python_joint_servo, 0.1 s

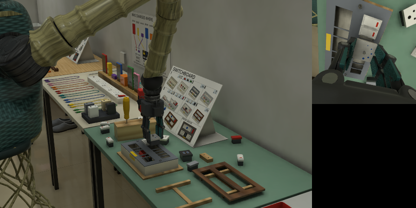R joints 126 26 19 124 -84 -30 -3, 578 -212 106, 0 0 -100, 97 -22 0, 44. Torso joints 830. Base. Camera -431 -1473 789, 60 73 -32, 77 -64 -2
arm.servo_j([2.203, 0.453, 0.328, 2.172, -1.469, -0.530, -0.060])
arm.gripper.move(0.044)
torso.move(0.830)
base.move(0.000, 0.000, 0.000)

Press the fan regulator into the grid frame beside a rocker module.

arm.servo_j([2.196, 0.449, 0.329, 2.168, -1.474, -0.527, -0.063])
arm.gripper.move(0.034)
